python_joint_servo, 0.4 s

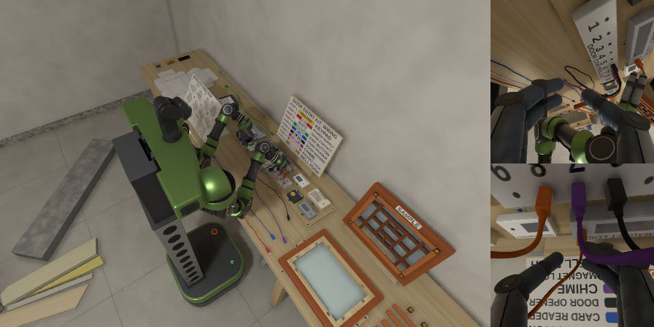R joints -34 21 95 -60 -103 -61, 638 -28 101, 67 -7 -74, 4 100 -6, 21, tips 0 -20 145, 12 19 146, -12 19 146. L joints 22 13 116 66 -99 169, 503 203 163, -9 -64 -77, 84 -46 28, 22, tips 0 20 145, 12 -19 146, -12 -19 147. Torso joints 560. Base. Camera -101 -710 1360, 33 52 -79, 85 -53 0
right.servo_j([-0.598, 0.370, 1.658, -1.056, -1.798, -1.057])
right.gripper.move(0.021)
right.move_thumb(0.000, -0.020, 0.145)
right.move_index(0.012, 0.019, 0.146)
right.move_middle(-0.012, 0.019, 0.146)
left.servo_j([0.388, 0.232, 2.032, 1.151, -1.719, 2.945])
left.gripper.move(0.022)
left.move_thumb(0.000, 0.020, 0.145)
left.move_index(0.012, -0.019, 0.146)
left.move_middle(-0.012, -0.019, 0.147)
torso.move(0.560)
base.move(0.000, 0.000, 0.000)

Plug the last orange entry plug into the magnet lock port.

right.servo_j([-0.516, 0.212, 1.967, -0.964, -1.785, -0.880])
left.servo_j([0.339, 0.201, 2.083, 1.176, -1.700, 2.916])
left.move_thumb(0.000, 0.019, 0.146)
left.move_index(0.012, -0.018, 0.147)
